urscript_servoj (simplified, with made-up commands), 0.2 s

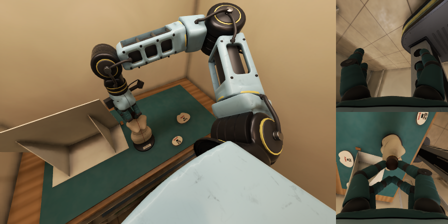R joints 124 44 -114 117 -68 80 63, 405 -143 1122, 0 1 -100, -100 -4 0, 17, tips 19 -17 130, 19 17 130, -19 5 126, -19 -5 126. L joints -7 20 -83 22 -84 21 -61, -78 289 505, -42 -12 -90, 62 -76 -19, 112, tips 19 66 131, 19 -66 131, -19 -66 131, -19 66 131. Torso joints 784. Base. Head -46 50. Camera 106 -55 1479, 44 -46 -77, -72 -70 0
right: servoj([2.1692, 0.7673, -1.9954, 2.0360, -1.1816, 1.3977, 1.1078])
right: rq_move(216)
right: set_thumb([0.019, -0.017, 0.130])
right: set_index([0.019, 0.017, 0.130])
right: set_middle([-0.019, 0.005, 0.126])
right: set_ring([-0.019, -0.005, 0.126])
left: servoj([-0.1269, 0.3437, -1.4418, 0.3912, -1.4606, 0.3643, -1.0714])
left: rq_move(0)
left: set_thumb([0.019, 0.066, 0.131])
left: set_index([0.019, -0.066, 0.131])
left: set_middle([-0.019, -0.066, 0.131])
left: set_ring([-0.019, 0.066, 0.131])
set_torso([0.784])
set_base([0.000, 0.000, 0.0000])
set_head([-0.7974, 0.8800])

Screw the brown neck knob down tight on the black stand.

right: servoj([2.1818, 0.7582, -2.0046, 2.0265, -1.1735, 1.3957, 1.2465])
right: rq_move(250)
right: set_thumb([0.019, 0.007, 0.118])
right: set_index([0.018, -0.018, 0.109])
right: set_middle([-0.019, -0.016, 0.112])
right: set_ring([-0.019, 0.015, 0.112])
left: servoj([-0.1281, 0.3381, -1.4348, 0.3806, -1.4539, 0.3650, -1.0859])
set_base([0.000, 0.000, 0.0002])
